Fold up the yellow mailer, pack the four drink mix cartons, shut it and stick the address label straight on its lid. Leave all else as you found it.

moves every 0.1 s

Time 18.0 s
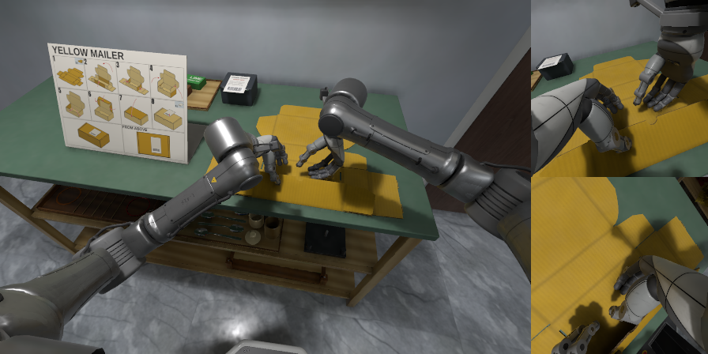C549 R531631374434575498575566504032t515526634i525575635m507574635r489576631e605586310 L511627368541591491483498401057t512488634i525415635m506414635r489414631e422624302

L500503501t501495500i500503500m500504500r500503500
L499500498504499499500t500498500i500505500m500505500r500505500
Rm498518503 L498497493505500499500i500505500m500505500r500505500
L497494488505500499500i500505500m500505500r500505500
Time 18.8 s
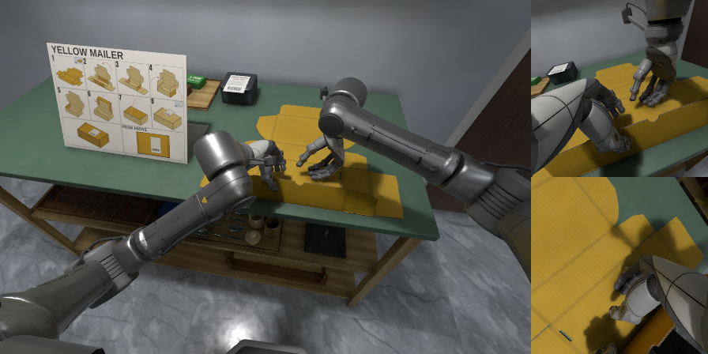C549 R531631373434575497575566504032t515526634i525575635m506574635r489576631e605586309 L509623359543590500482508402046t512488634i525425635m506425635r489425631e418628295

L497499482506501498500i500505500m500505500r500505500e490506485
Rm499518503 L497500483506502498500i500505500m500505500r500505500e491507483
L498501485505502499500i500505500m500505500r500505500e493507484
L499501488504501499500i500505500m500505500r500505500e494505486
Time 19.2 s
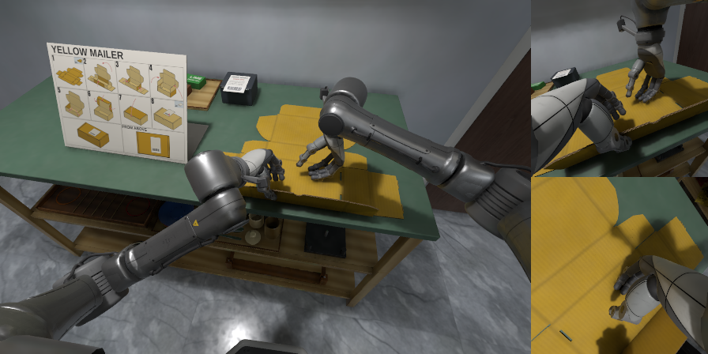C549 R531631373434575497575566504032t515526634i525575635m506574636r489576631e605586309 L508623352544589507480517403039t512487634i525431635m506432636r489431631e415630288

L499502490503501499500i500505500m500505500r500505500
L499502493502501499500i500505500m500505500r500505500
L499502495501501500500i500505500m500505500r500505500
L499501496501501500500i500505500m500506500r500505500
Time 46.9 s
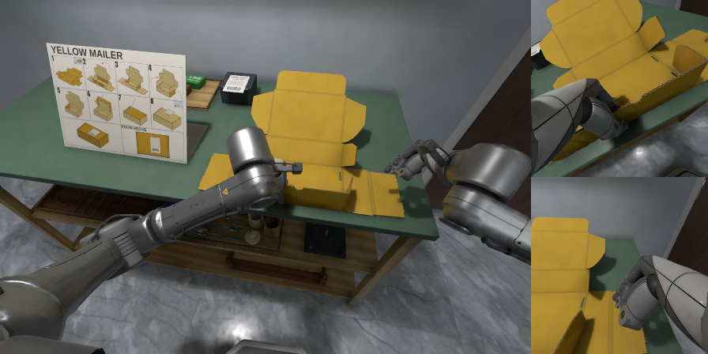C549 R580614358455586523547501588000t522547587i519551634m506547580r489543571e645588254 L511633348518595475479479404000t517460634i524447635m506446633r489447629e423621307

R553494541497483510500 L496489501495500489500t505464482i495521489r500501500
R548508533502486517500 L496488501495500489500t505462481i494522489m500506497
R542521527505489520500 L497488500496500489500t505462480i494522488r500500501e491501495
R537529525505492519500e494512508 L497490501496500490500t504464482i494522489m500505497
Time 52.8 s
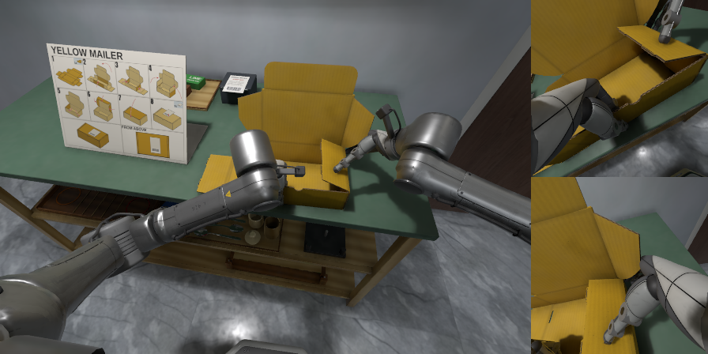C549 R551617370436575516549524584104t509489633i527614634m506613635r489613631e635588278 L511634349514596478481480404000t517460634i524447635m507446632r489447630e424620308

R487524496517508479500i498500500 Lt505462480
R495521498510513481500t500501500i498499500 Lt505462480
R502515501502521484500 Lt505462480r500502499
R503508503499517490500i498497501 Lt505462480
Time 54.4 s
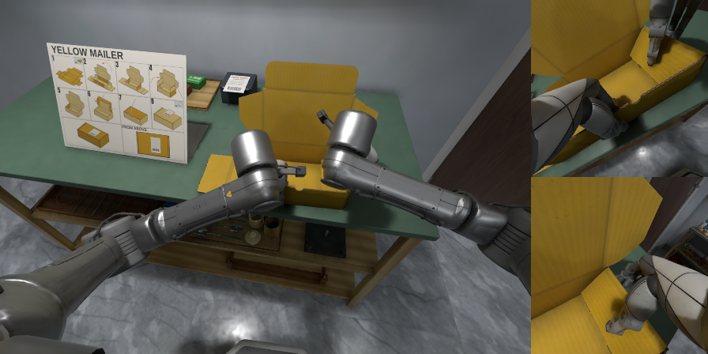C549 R553627366480597516591512540076t511502634i525595635m507592635r489593631e611597298 L511634348514596478481480404000t517460634i524447635m507446632r489447630e425620308

R503503497488516500500i500489500m500489500r500490500e502457526 Lt505462480
R502503497489514501500i500490500m500489500r500489500e499467520 Lt505462480
R501502497490513503500i500490500m500489500r500489500e497477514 Lt505462480
R500502498492511503500i500489500m500489500r500489500e497484510 Lt505462480
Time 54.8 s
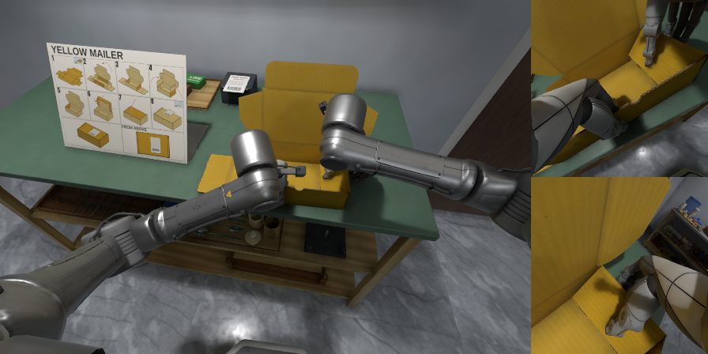C549 R554628365480598507596519520066t510500633i525583635m507580635r489581631e611583307 L511634348514596478481480404000t517460634i524447635m507446632r489447630e425620307

R499501498495509502500i500489500m500495500r500494500e496489508 Lt505462480
R499500499497507501500i500491500m500495500r500495500 Lt505462480
R498500499498504500500i500496500m500497500r500496500e496494505 Lt505462480
R497501499t500507501m500499500r500495500 Lt505462480r500501500
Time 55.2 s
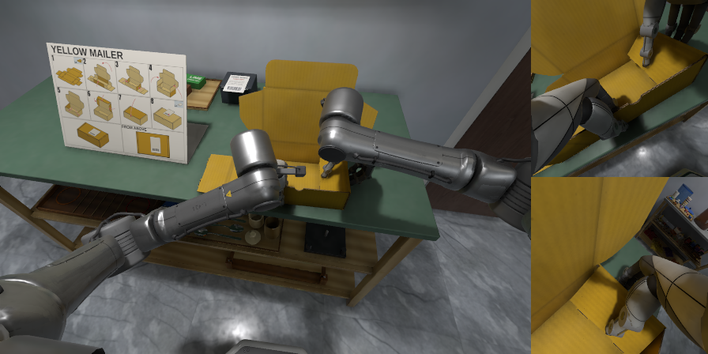C549 R553628364478598503597522509056t510500633i525572635m507572635r489572631e610579309 L511634348514596478481480404000t517460634i524447635m507446632r489447630e424620308

R498500499499500500500t501510501i500499499m500500499e498491505 Lt505462480
R498502499496499499500t501511500i500498499m500499499r500497500e496486508 Lt505462480
R498504498492498497500t500508500i500497499r500497500e492481512 Lt505462481r500502499
R498504498493499495500t500507500i500496500m500497500r500497500e490483512 Lt505462481
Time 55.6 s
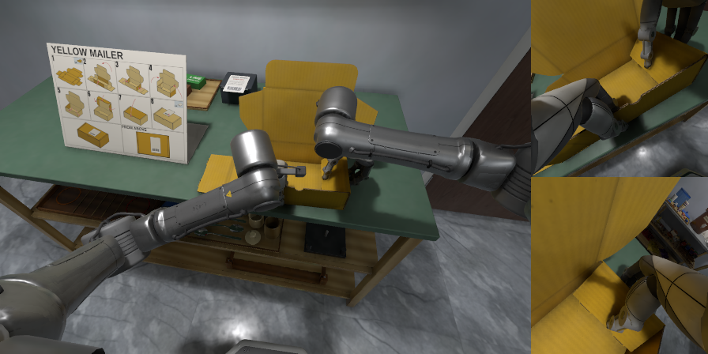C549 R552629364481598496598519508048t512507634i525572635m507571634r489568631e609574312 L511634348514596478481480404000t517460634i524447635m507447632r489447630e424620308

R498503499497500495500t500506500i499493499m500496500r500496500e492487509 Lt505462480
R499503499500499496500t500506500i499492499m500495500r500496500 Lt505462480i495521489
R500503499501499497500t500507500i499490499m500495500r500495500e496493504 Lt505462480
R500503499500500498500t499509500i499489499m500495500r500496500e497491504 Lt504462480
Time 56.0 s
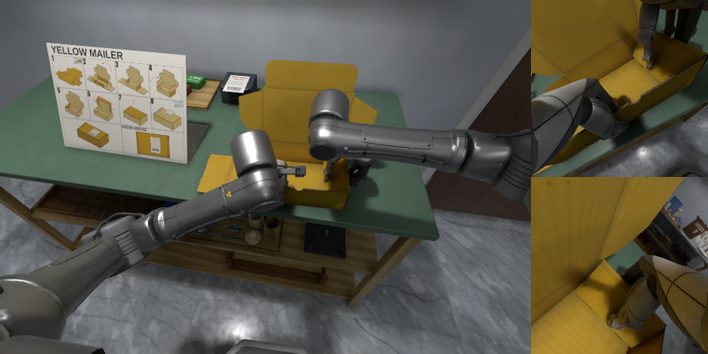C549 R553630364487599495599514509040t512511634i525568635m507566635r489562631e606569315 L511634348514597478481480404000t517460634i525447635m507447632r489447630e424620308

R500503499500502498500t499510500i499489498e495492505 Lt505462480
R499504499500502498500t499511499m500497499e494494505 Lt504462480
R498504500500502498500t498510499i499491497m500497499e494494505 Lt505462480
R499504499500502499500t498509499i499490497e495495504 Lt505462480
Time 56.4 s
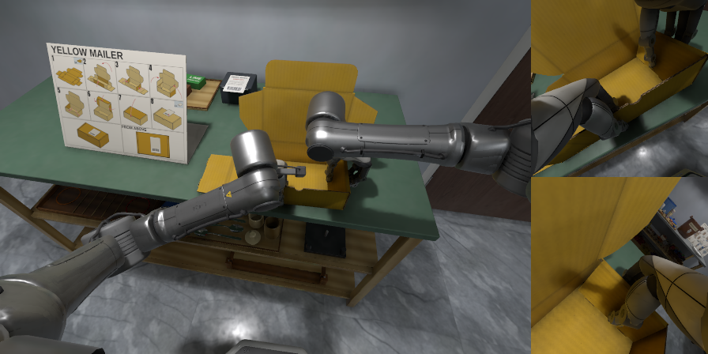C549 R553631364490599496599511505030t513517634i524565635m507563634r489561631e605565316 L511634349514597478481481404000t517460634i525447635m507447632r489447630e424620308

R499503499500502500500t497508499i499490497m500497499e497494503 Lt505462480
R499503499500502500500t498513498i499488497m500494499r500499500e497493503 Lt505462480
R498504499500502500500t498515498i498484496m499491499r500496500e495494504 Lt505462480
Rt497514498i499487497m499491499r500493500 Lt505462480
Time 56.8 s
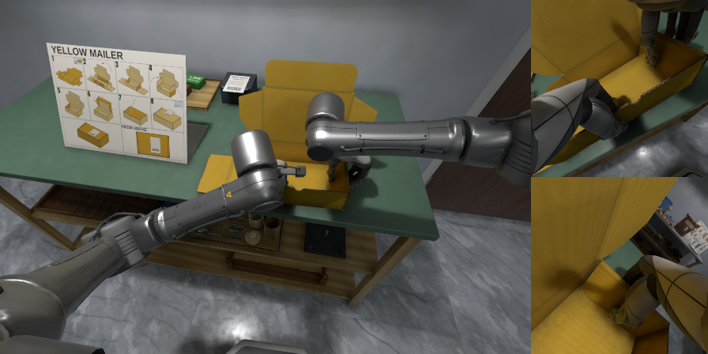C549 R554632363490599496600510502023t514522634i525562635m506560635r489558631e604562318 L511634349514597478481481404000t517460634i525447635m507447632r489447630e424620308

R497503500t496511498m500494499 Lt505462480
Rt496507499i499492498m500496499r500498499 Lt505462480
Rt495504499i499494498m500497499r500498499 Lt505462480
R496504500500500501500t495504499i498492497 Lt505462480
R496504499500501501500t496516497i497485494m500493497r500497499e498500501 Lt505462480
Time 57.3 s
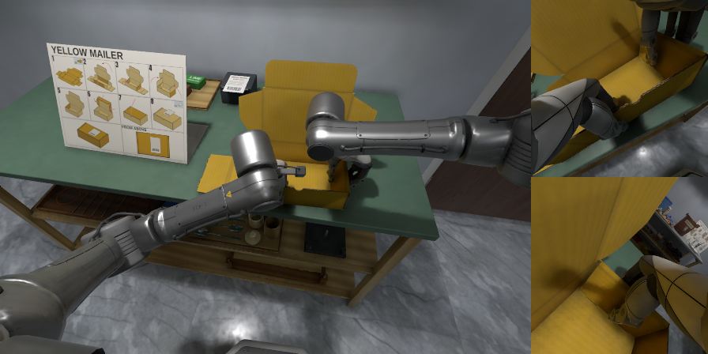C549 R554632364490599496600510501024t514520634i525561636m506559635r489556632e604561318 L511634349514597478481481404000t517460634i525447635m507447632r489447630e424620308

R497504499t496523495i497483493m500491496r500496498e497498502 Lt505462480
R497505499500501502500t496523494i497483493e498495502 Lt505462480
R498504499500502504500t496524494i498483493e502494500 Lt505462480
R499504499500502505500t496525494r500497499e504499498 Lt505462480
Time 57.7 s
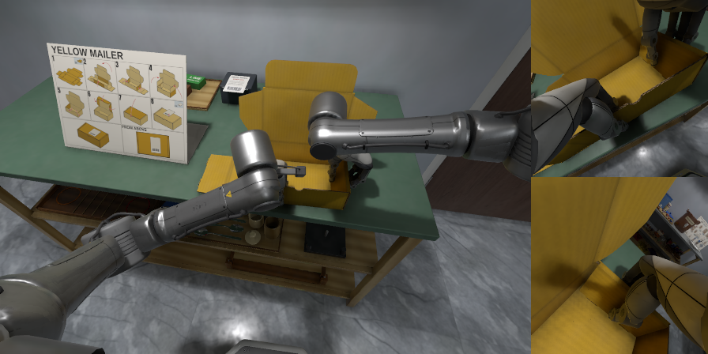C549 R555632364488599497599512499021t514521634i524559635m507558635r489556631e605558318 L511634349514597478481481404000t517460634i525447635m507447632r489447630e424620308

R500504499500502505500t495525493i497483492m499491496e505502497 Lt505462481
R500503500500502505500t495527493 Lt505462481
R499503500500502505500t495529492i496484493r500497499 Lt505462480
R499502499500502505500t495530491i499483493 Lt505462480
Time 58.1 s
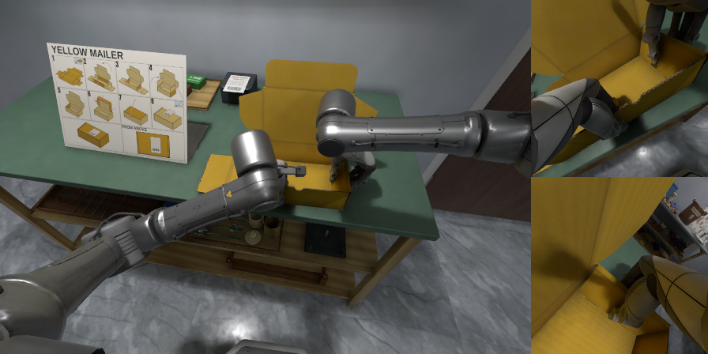C549 R555632363481598497598519496020t514520634i522557634m507556634r489554631e608558316 L511634349514597478481480404000t517460634i525447635m507447632r489447630e424620308

R499502499500501504500t495532490 Lt505462480
R498502500t495532490 Lt505462480
Rt495533489i494485493r500497499 Lt505462481
Rt495532490m499493496 L500506498t505462481
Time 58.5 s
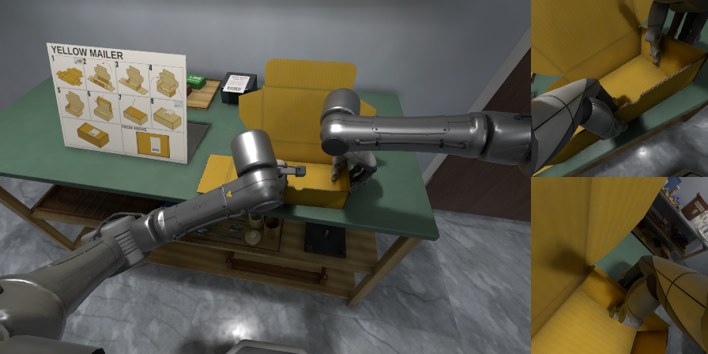C549 R555632363478598497597522494015t514524633i526555634m507555634r489553631e610558315 L511634349514597478481480404000t517460634i525447635m507447632r489447630e424620308

Rt494531490i495484492m499492496r500496498 Lt505462481
Rt495536488i496474489m498484494 Lt505462480
R498500500500500502500t495536488 Lt505462480
R498499500501500505500t494535487 Lt505462480
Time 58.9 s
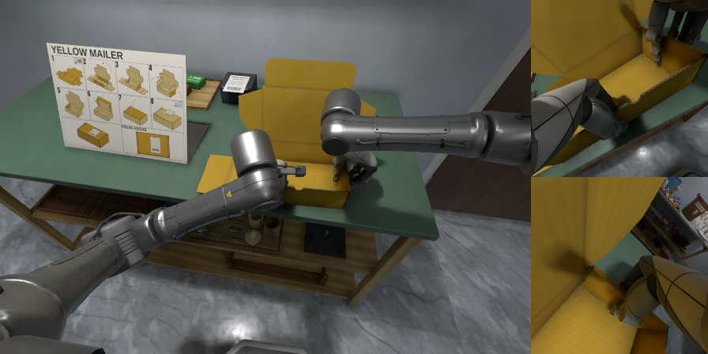C549 R556632363478597497597522495004t516532632i524552635m506552634r489551629e610558315 L511634349514597478481480404000t517460634i525447635m507447632r489448630e424620308

R497499500501500507500t494532488i494477488m499486493 Lt505461480
R497498500501500507500t493532487 Lt505461480
R497498499500500504500t493533487i493478488 Lt505461480
R495500500500499497500t492533487m499486492 Lt505461480
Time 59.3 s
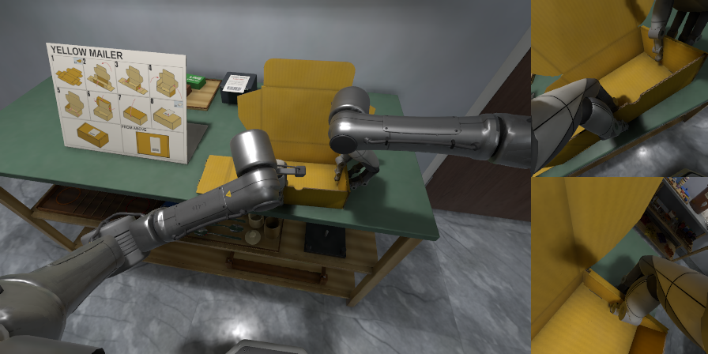C549 R556632363472596498596528494005t515530633i525552635m506551635r489550629e613558313 L511634348514597478481480404000t517460634i525447635m507447632r489448630e424620307

R495501500500499494500t492533487i493479489 Lt505461480
R495501500t491533487 Lt505461480
Rt491533486 Lt505462480
Rt491533486 Lt505462480
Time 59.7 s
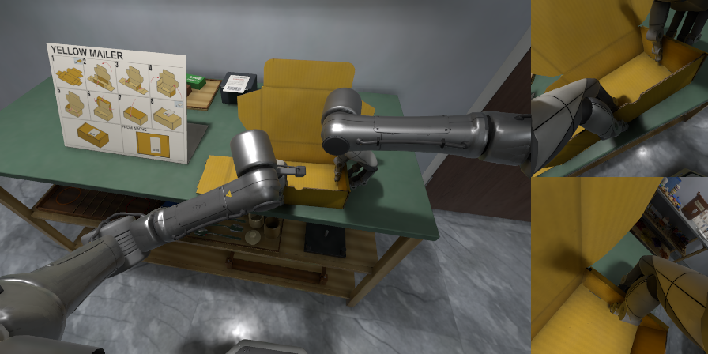C549 R556632363478597497597522494004t515530633i525551635m507551635r489550629e610558315 L511634349514597478482480404000t517460634i525447635m507447632r489448630e424620308

Rt491533486 Lt505461480
Rt491533486 L501505498t503475490i497513494m500503498
Rt491533487i493480490 L501503498t500496499i499502499m500501500r500501500
Rt491533487 L501502498t500501500i500499500m500499500r500499500
Rt491533487 L501500498
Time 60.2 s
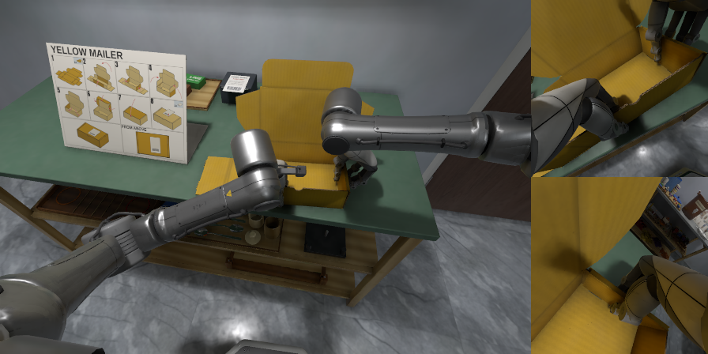C549 R556632363478597497597522494004t515530633i525550634m507550635r489550629e610558315 L511634348513596477481480404000t516464635i525447635m507447632r489448630e424620308

Rt492534486i494481490 L500496498t500499499i500498500m500498500r500498500
Rt492534486 L500490498t500499499i500497500m500498500r500498500
Rt492534486 L500482499t500501499i500495500m500496500r500495500
Rt492534486 L500471500t499505500i501487500m500491502r500490501e501483518
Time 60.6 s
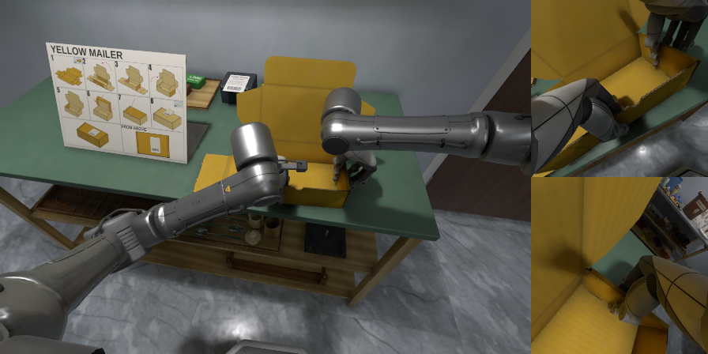C549 R555632363477597497597523494004t515530633i524550634m507550634r489550629e610558314 L511629348513596477481479404005t516464634i525443635m507443632r489444630e426619309

Rt492534486 L500461500t499509499i500485500m500487502r500490501e494467531
Rt492534486 L499455500t499509500i500486500m500485502r500489501e490454538
Rt492534486 L506461494505501497500t499509500i500489500m500486501r500489501e494466526
Rt492534486 L521479479519503491500t498509500i500490500m500487501r500488501e499496503
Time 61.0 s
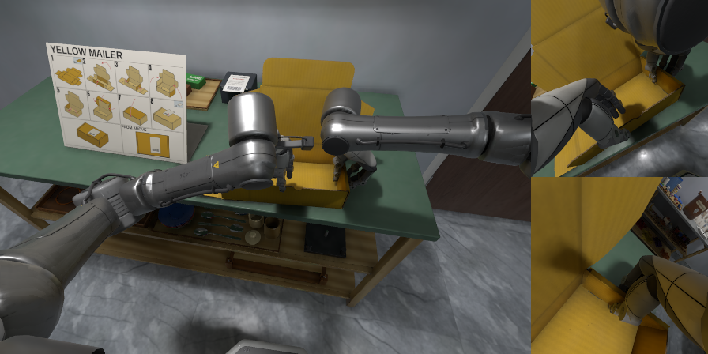C550 R555632363477597497597523494004t515530633i524550634m507550634r489550629e610558314 L513613346516597484480487403034t514475634i525425635m507425635r489429631e423604321

Rt492534486 L537495466530505486500t499509500i500490500m500489500r500488500
Rt492534486 L549501460535505485500t499505500m500494500r500489500
Rt492534486 L558501461534504487500r500493500
Rt492534486 L564500467531504490500e547517490
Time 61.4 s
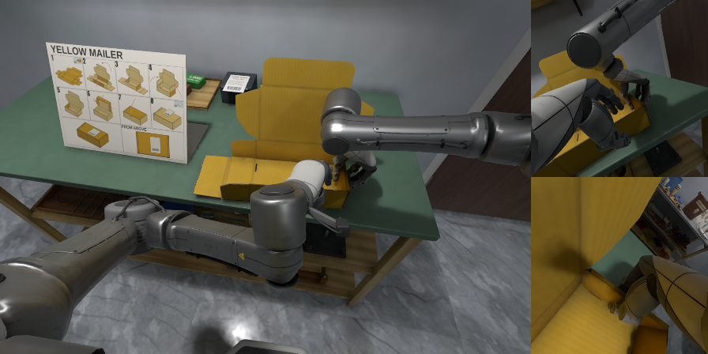C549 R555632363477597497597523495004t515530633i524550634m507550634r489550629e610558314 L536612333534589529476538411048t513482634i525417635m507417635r489417631e433614315

Rt492534486i495482491 L558502483523507495500e537502501
Rt492534486 L535508510509513500500e503486513
Rt492534486i495483491 L513509526499515503500e479479518
Rt492534487i495484492 L501505519
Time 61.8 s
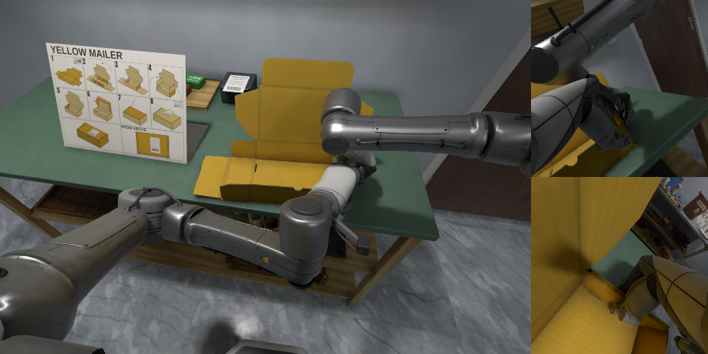C549 R555632363477597497597523494004t515529633i524550634m507550634r489550629e610558314 L549614338539586534462548421048t513482634i525417635m507417635r489416631e438610319

Rt492535486
Rt492535486i495485492
Rt492535486
Rt490529489i497490495m499491494 L500501501
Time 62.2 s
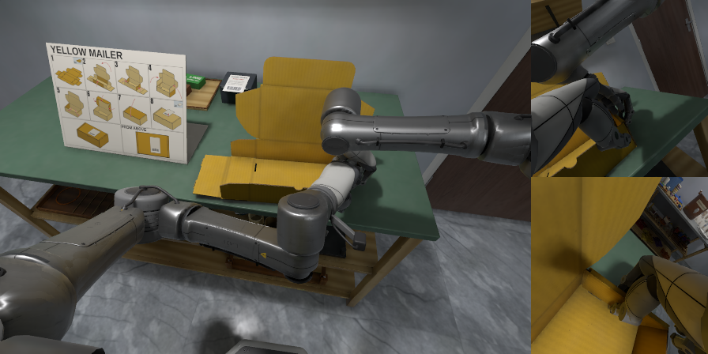C549 R555632363477597497597523494004t515530633i525550634m507550634r489550629e610558314 L549615338539586533462548421048t513482634i525417635m507417635r489416631e437610320

Rt491522493i498494497m499492496r500501501 L500506503500497500500
Rt492517495i498496498m500493496r500502501 L500510503500495500500
Rt493514497i497498499m500494497 L500511501
Rt494512497i498496498m499496498 L500510499
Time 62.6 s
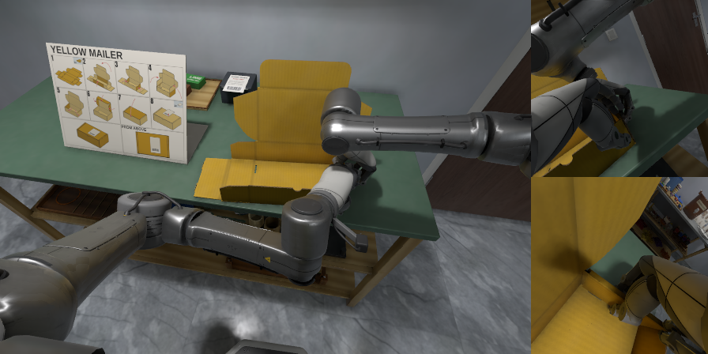C549 R555632363477597497597523495006t515528633i525551634m507550634r489552630e610558314 L549619339538586535465548420048t513482634i525417635m507417635r489416631e438612318

Rt495511498m499497499r500501501 L500509499
Rt495510498i498496499m500496498r500501501 L500509500
Rt495509498m499497498 L500510501e497501499
Rt496508498 L500512502m499503502e497500500
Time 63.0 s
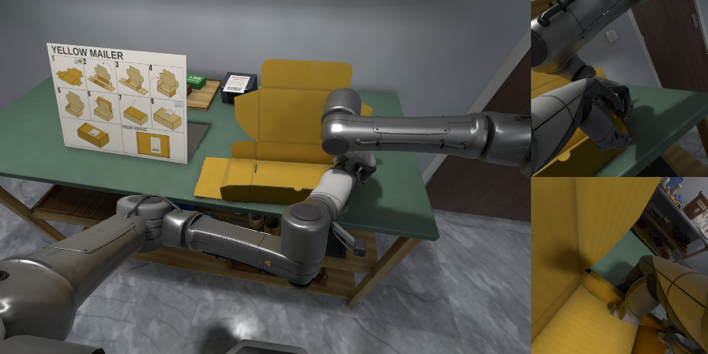C549 R555632364477597498597523495006t515528634i524551635m506550635r489553631e610558315 L549620339539585537466550421050t513482634i525417635m507414633r489416631e437613317

Rt496508498 L500513503
Rt496508499 L500514504
Rt496508499m500497499 L500515505m498505503
Rt496508498 L500515505m498505504
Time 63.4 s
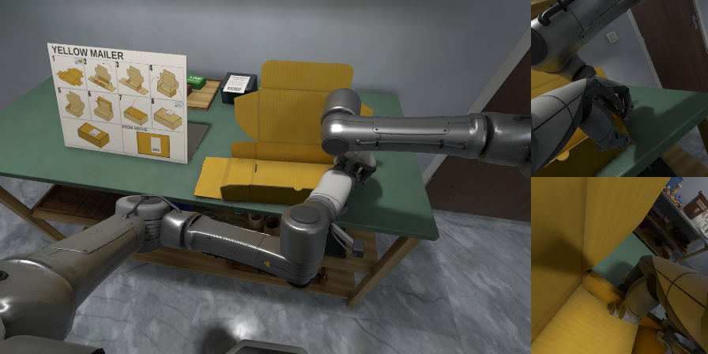C549 R555633364477597498597523494006t515528634i524551635m506550635r489553631e610559315 L549621340539584538466552422049t513482634i525417635m507415633r489416631e437613318

Rt496508498
Rt496507498 Lm498505504
Rt496507498 Lm498505504
Rt496507498 Lm498505505
Rt498505499i500498499m500498499
Rt500501500i500499500m500499500 Lm497505505
Rt500499500i500501500m500501500 Lm497505504
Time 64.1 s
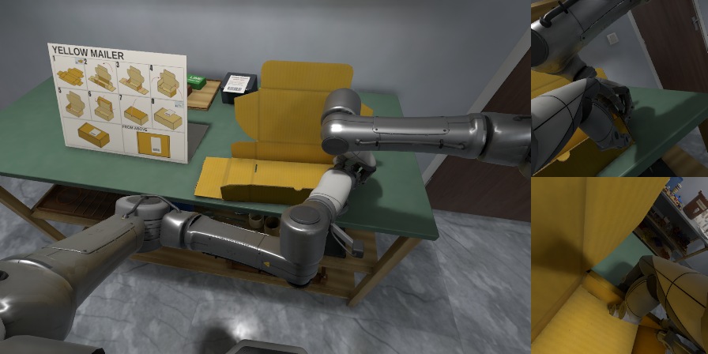C549 R555633364477597498597523494007t515527634i525551635m506550635r489553631e610559316 L549620340540583539466553422049t513482634i525417635m507416635r489416631e437613318

Rr500501500
Rt500499500i500501500m500501500r500502500
Rt500499500i500501500m500501500r500503500 Lm498506503
Rt499496500i500504500m500504500r500505500
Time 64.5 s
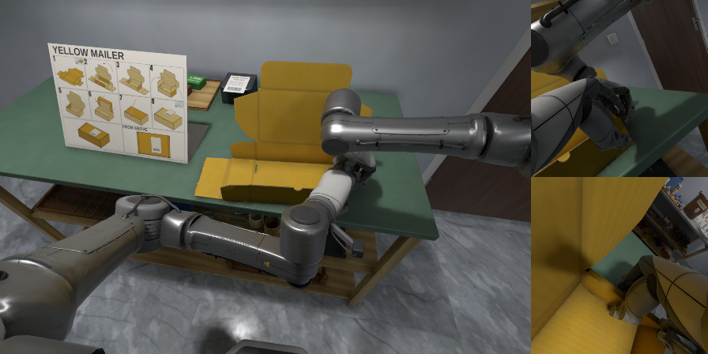C549 R555633364477597498597523495010t515526634i525553635m506552635r489555631e610559316 L549620340540583539466553422049t513482634i525417635m506416635r489416631e437613318

Rt499495500i501513501m500515501r500509500
R500500500500500499500i500515500m500514500r500509500
Rt500499500i500514500m500514500r500512501
R500500501500500500500t500502500m500507500
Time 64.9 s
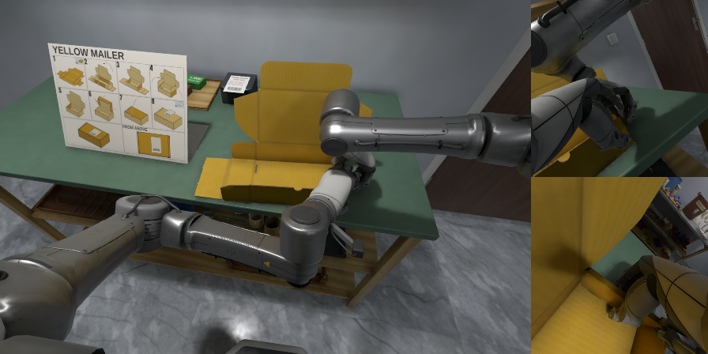C549 R555633364478597498597522495031t514522634i525569635m506569635r489568631e610559316 L549620340540583539466553422049t513482634i525417635m506416635r489416631e437613318

Rt501503500r500506500
Rt501504500
L500517506
Rt501503500
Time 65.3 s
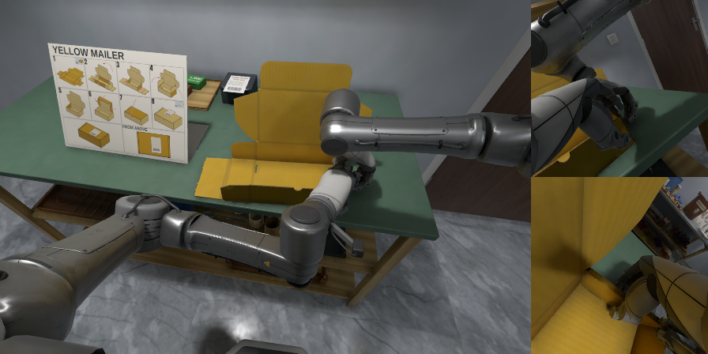C549 R555633364477597498597522495028t515526634i525571635m507571635r489571631e610559316 L549620341540583539466553422048t513482634i525417635m506417635r489416631e437613318

Rt500503500 L501518507
Rt501503500 L501518508
Rt500503500
L500518505
hold
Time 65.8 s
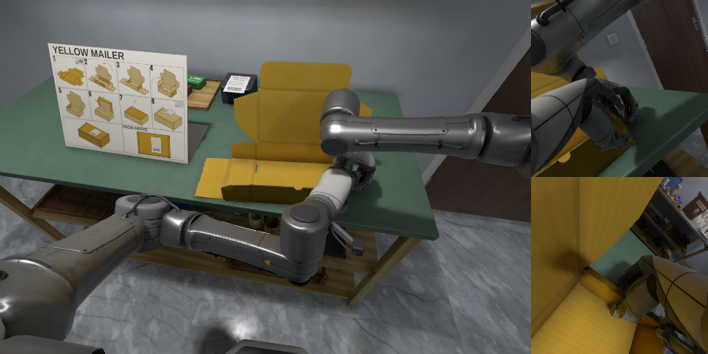C549 R555632364477597498597522495026t515529634i525571635m507571635r489571631e610559316 L550620341540583539466553422049t513482634i525417635m506416635r489416631e437613318

Rt500502500
Rt500503500
hold
R502502501 Lm498507503
R503503501
hold
Rt501504499 Lm498507502
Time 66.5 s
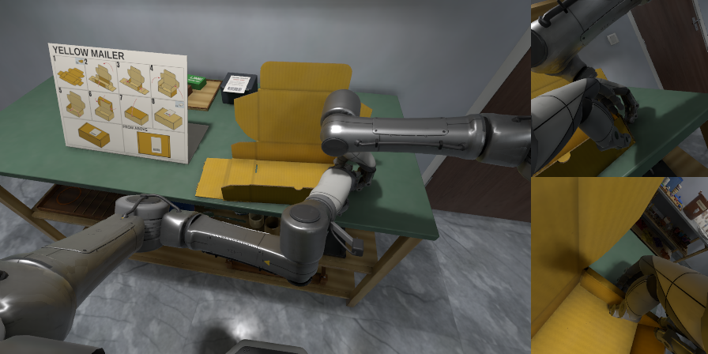C549 R555633364477597498597523495026t515528635i525571635m507571635r489571631e610559316 L550620341540583539466553422049t513482634i525417635m506416636r489416631e437613318

R501501501t501505499
hold
Rt500501499i500504501m500504500r500504500 L500512503
Rt500497499i500507501m500507500r500507500 L501503499m498508502
Rt499492499i500510500m500510500r500510500 L501493494e507496504
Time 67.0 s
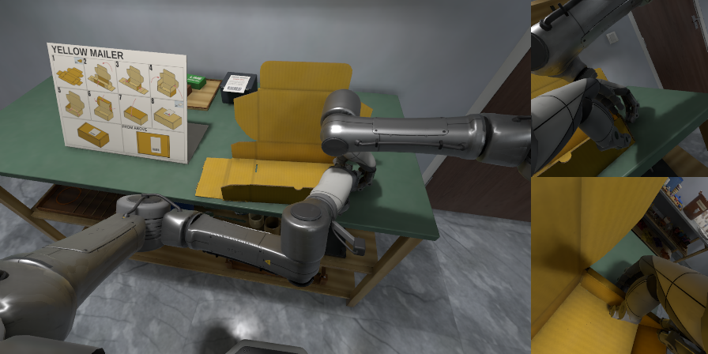C549 R555633364477597498597522495033t515526634i525576636m507576635r488576631e610559315 L549619340539584538466551421049t513482634i525417635m505416638r489416631e437613317

Rt498490499i500509500m500509500r500509500 L500486489e508494505
R499496498i500509500 L499484488
R499493497t499496500i500507500 L499490492m501497498
R499493498t500499501i500503500 Lm502494498
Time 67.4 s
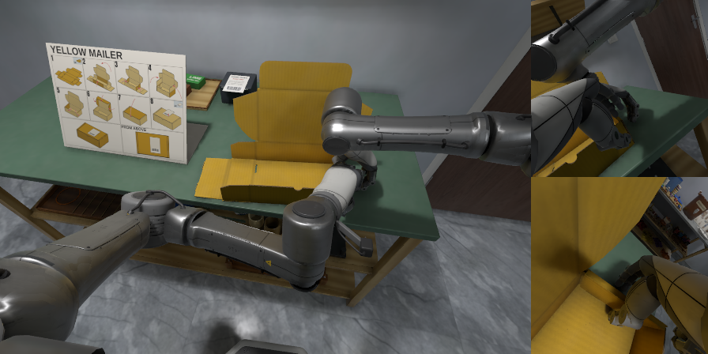C549 R555632363477597498597523495050t513517633i525585635m507583635r488584631e610558314 L549615336538585535465549420046t513482634i525417635m505422636r489416631e440611318

Ri500499500
R499499500
Rt500501500
hold
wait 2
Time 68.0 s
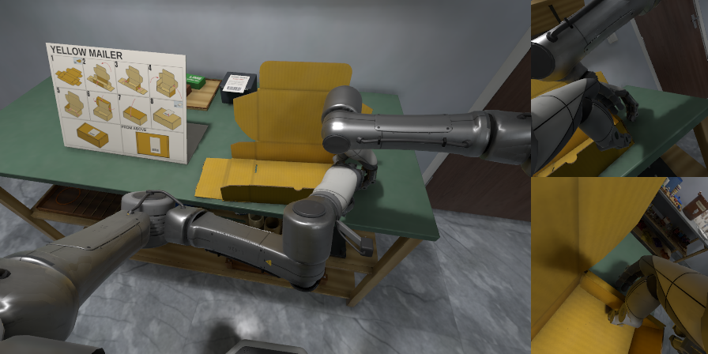C549 R555631363477597498597523495049t513518634i525584635m507583635r488584631e610558314 L549615336538586535465548420048t513482634i525417635m507417635r489416631e440611318

R499499498 L499499499
R498498498
hold
hold
hold
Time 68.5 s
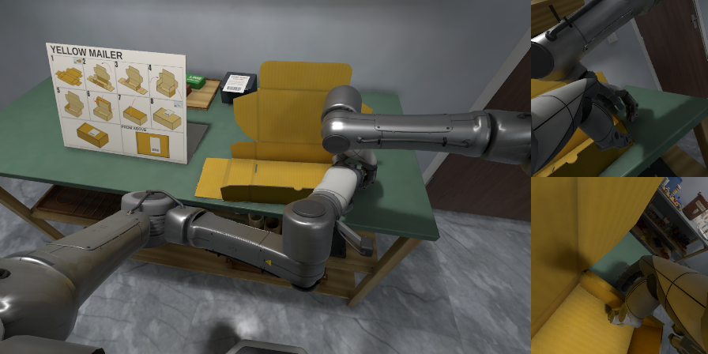C549 R555631363477597498597523495049t513518634i525584635m507583635r488584631e610558314 L549615336538586535465548420048t513482634i525417635m507417635r489416631e440611318

R500487499t500503500i500497500m500497500r500498500 L492491485
R500473499t500504500i500498500m500499500r500497500e501482501 L482484472500498499500e499506495
R499462498t501513498i500493499m500496499e500466503 L463490475500487493500e490518482
R499459499t500501500i500499500m500499500e498454503 L447501488498477487500e477529469
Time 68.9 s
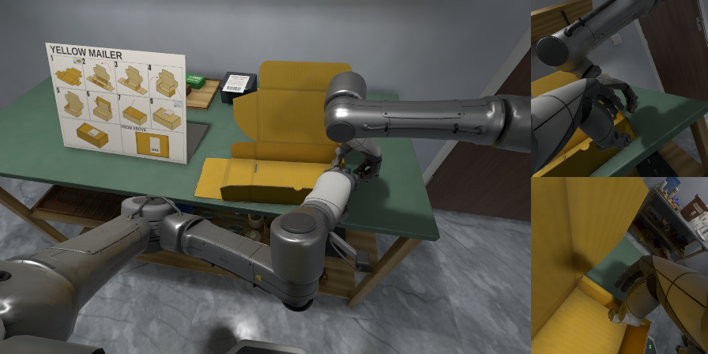C549 R555621363477597498597523495041t514523634i525580635m507581635r488581631e611550314 L541611328539584538474550417048t513482634i525417635m507417635r489416631e438615315

R498460500e496455501 L442503511495474483500e465526468
R498466499499498500500e497460499 L445498533491476481500e460515474
R492478493499487503500e501471496 L451494547488480480500e459505482
R485489487500476506500e507486493 L456493550487484481500e463499488
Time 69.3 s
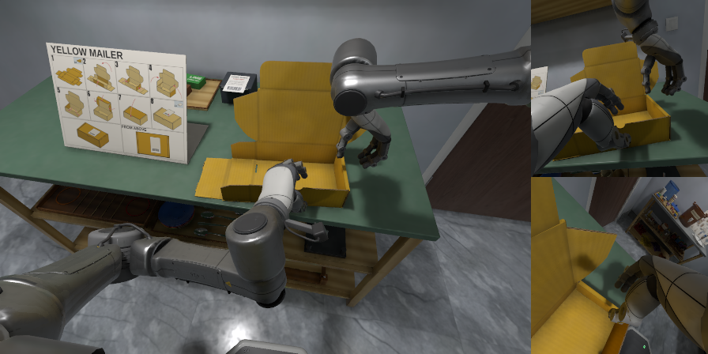C549 R554608362476597496597524502043t514522634i525580635m507580635r488581631e611532314 L519610340548578542515539409048t513482634i525417635m507417635r489416631e422623303

R479495484500469507500e509497494 L465493542488488485500e471496493
R476496485501466506500e507501495 L472494532489492488500e478495495
R474497487502464505500e506509497 L476495528490494490500e481495497
R474498489503464504500e505512499 L476496526490495490500e483495498
